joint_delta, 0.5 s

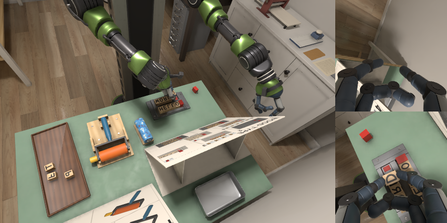R joints -24 -12 93 46 -97 37, 304 16 72, 11 41 -91, 92 -38 -6, 0, tips 0 -19 145, 12 18 146, -12 -22 98. L joints 7 -8 95 -26 -20 -148, 570 301 146, 48 9 -87, 82 30 48, 8, tips 0 24 146, 12 -23 147, -12 21 97. Torso joints 817. Base. Camera 726 -272 719, -44 30 -85, 40 91 12

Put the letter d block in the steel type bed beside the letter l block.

R484522427496522427499t500504499i500493497m500500500 L500500500502501499501t500500500i500500500m500500500 B500500500
